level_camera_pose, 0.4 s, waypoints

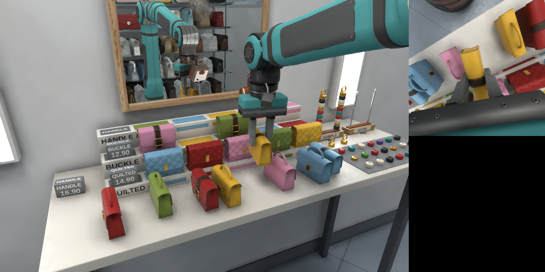R 141 302 661, 0 100 0, -99 0 -13, 30. Base. Camera 436, -1 40 92, 100 1 0
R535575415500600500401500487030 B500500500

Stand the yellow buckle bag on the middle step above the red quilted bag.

R522552424500600500408500538000
